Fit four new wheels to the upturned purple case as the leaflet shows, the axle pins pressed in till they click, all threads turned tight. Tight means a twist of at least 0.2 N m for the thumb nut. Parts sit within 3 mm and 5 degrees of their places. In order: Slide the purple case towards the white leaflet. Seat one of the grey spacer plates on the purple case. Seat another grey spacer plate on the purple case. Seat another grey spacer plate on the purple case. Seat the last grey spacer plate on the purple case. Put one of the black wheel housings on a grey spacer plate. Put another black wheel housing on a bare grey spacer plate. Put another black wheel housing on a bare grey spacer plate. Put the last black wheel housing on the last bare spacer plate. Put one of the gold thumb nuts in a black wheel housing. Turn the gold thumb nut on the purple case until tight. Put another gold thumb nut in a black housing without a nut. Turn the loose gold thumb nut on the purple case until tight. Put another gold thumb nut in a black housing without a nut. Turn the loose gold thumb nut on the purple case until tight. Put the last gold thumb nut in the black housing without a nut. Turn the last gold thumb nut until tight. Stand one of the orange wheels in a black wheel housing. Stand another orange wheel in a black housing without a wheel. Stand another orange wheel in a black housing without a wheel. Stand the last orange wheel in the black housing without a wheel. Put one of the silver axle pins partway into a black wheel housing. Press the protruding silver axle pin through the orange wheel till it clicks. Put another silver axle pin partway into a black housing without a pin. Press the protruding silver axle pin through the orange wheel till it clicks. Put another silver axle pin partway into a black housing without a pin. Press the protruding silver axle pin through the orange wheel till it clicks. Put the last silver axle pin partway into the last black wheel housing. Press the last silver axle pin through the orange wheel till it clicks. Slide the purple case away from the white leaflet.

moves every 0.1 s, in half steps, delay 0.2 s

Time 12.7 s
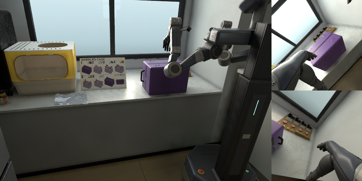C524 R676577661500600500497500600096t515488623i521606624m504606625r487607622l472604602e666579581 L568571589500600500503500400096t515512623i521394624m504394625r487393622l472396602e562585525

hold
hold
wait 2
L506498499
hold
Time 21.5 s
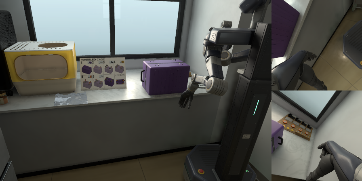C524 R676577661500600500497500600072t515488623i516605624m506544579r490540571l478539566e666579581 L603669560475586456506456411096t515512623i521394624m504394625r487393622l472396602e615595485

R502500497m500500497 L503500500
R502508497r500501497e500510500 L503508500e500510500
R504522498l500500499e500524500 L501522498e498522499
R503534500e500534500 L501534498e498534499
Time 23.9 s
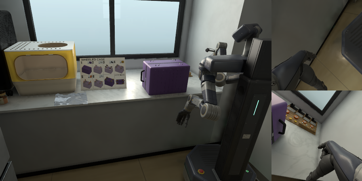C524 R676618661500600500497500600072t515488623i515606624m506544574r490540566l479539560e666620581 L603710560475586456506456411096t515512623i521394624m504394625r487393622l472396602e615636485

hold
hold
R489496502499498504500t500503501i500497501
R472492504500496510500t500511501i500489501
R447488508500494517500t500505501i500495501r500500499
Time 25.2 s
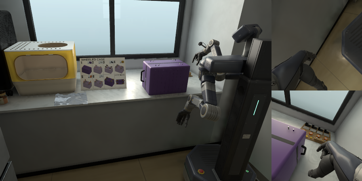C524 R635610669461592491480501598047t515504625i515589626m506544574r490540566l479539559e664606583 L603710560475586456506456411096t515512623i521394624m504394625r487393622l472396602e615636485

R462490507499496514500
hold
R497498500
R501498498
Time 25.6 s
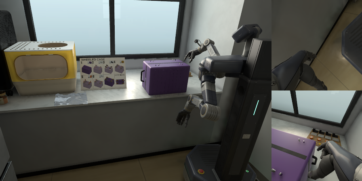C524 R625608671452587488477500597054t515499625i515594626m506544574r490540566l479539559e665603585 L603710560475586456506456411096t515512623i521394624m504394625r487393622l472396602e615636485

hold
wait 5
R504498498
R505498496e498496496
Re496492495
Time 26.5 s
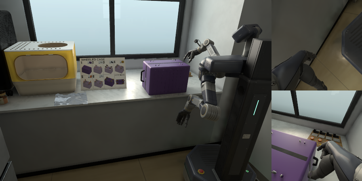C524 R624607671451587488477500597055t515499625i515594626m506544574r490540566l479539559e665603585 L603710560475586456506456411096t515512623i521394624m504394625r487393622l472396602e615636485

hold
R501498498
hold
R505500496
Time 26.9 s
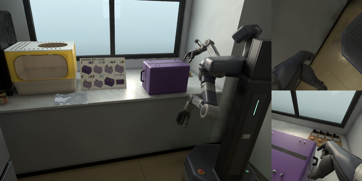C524 R625607670451587488477500597055t515499625i515594626m506544574r490540566l479539559e665602584 L603710560475586456506456411096t515512623i521394624m504394625r487393622l472396602e615636484

R506502492
R504512491500498500500
R503522492
R499532494
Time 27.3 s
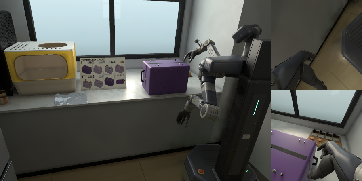C524 R625608670451586488477500597055t515499625i515594626m506544574r490540566l479539559e664603584 L603710560475586456506456411096t515512623i521394624m504394625r487393622l472396602e615636485

R495536496
R494538495
R495538496
R495534496
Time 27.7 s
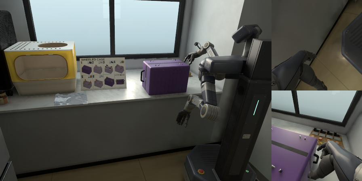C524 R624615669451587488476500597055t515499625i515594626m506544574r490540566l479539559e664608582 L603710560475586456506456411096t515512623i521394624m504394625r487393622l472396602e615636485

R494528495
R491516496
R488508496
R485502494
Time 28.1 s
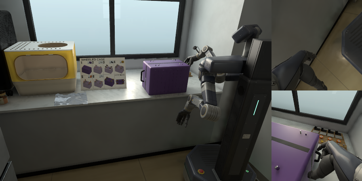C524 R622623668451587488476500597055t515499625i515594626m506544574r490540566l479539559e664612580 L603710560475586456506456411096t515512623i521394624m504394625r487393622l472396602e615636485

R483498492
R473498490
R461500486
R449500482t505501500i502501500 L498500499
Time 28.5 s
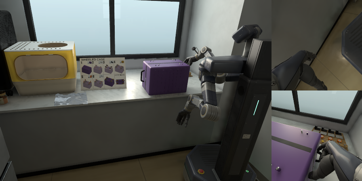C524 R621623668452587488477500597055t512499624i513593625m506544574r490540566l479539559e664612580 L603710560475586456506456411096t515512623i521394624m504394625r487393622l472396602e615636485

R443500480t505501500e494488488
R440500480t506501500i503501500
R442500481
R442500481t507500500
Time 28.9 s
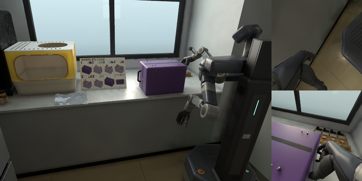C524 R611623666452587488476500597055t512500624i514595625m506544574r490540566l479539559e663610578 L603710560475586455506456411096t515512623i521394624m504394625r487393622l472396602e615636485

R443498480
R447498481t506500501i502499501
R452498484t506500501
R461498486
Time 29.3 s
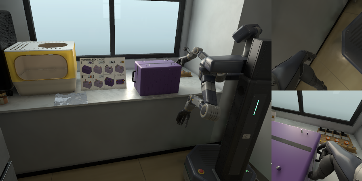C524 R599623663452587488476500597055t514500624i515595625m506544574r490540566l479539559e663609579 L603711560475586455506456411096t515512623i521394624m504394625r487393622l472396602e615636485

R470498487
R480498490t503501500i501500500
R486498492t501507501i500494501m500500499r500500499l500500499
Rt500514501i500487501m500500497r500500497l501500497
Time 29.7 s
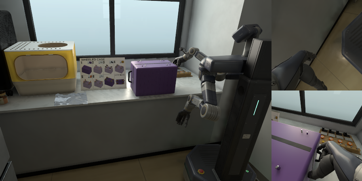C524 R592623661452587488476500597055t515499625i516594626m506544574r490540566l479539559e663607580 L603710560475586455506456411096t515512623i521394624m504394625r487393622l472396602e615636485

Rt501517501i501484501
Rt502513500m500500497r500500497l501501497
Rt502503500i501495500m500500497r500500497l501501497
Rt502495500i501501500m500500497r500500497
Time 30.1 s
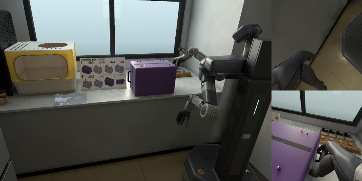C524 R591623661452587488477500597037t513512625i514585627m506544571r490540563l479539557e663607580 L603710560475586455506456411096t515512623i521394624m504394625r487393622l472396602e615636485

Rt502492500i501504500m500500497r500500497l500500498
Rt502491500i501506500m500500497r500501498l500501498
Rt502493500i501506500m500500499l500501500
Rt502494499i501506499m500500501r499501501l500500501
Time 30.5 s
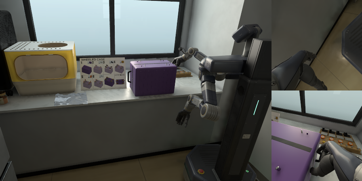C524 R591623661452587488477500597041t513508625i514585626m506544567r491540559l479540553e663607580 L603710560475586456506456411096t515512623i521394624m504394625r487393622l472396602e615636485

R501496498i501505499m500500503r499500503l500499503
R508492499t502496500i501505500m500500503
R514476501t502497500m500500503r500500503l500499502
R520458503i501502500l500500502
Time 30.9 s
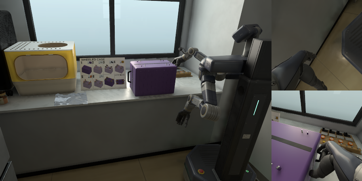C524 R591623661452587488476500597049t513503624i514590626m506544569r490541561l479540555e663607580 L603711560475586455506456411096t515512623i521394624m504394625r487393622l472396602e615636485

R522438504t501498499i501502499m500500504r500500504l501499503
R522426501t500498500r500500502
R529426502r500500502l500500502e504456505
R540432500m500500501l500500501
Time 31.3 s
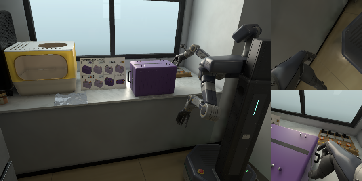C524 R595611661451587488476500597054t515500624i515594625m506544573r490540565l479539559e663601581 L603710560475586455506456411096t515512623i521394624m504394625r487393622l472396602e615636485

R556434499
R570434500
R579434501
R579436501e510480517
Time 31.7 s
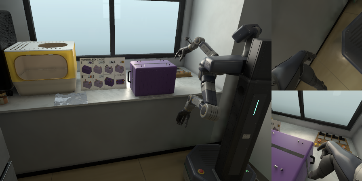C524 R605598662451587488476500597055t515499625i515594625m506544574r490540566l479539560e663594581 L603711560475586456506456411096t515512623i521394624m504394625r487393622l472396602e615636485

R574440501e517492535
R564446501e520498537
R546462499e516496529
R528476499e511496518
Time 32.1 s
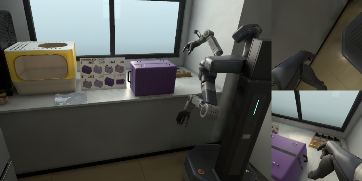C524 R621585662451587489476500597055t515499625i515594625m506544574r490540566l479539560e666592587 L603711560475586456506456411096t515512623i521394624m504394625r487393622l472396602e615636485

hold
R506496499
hold
hold
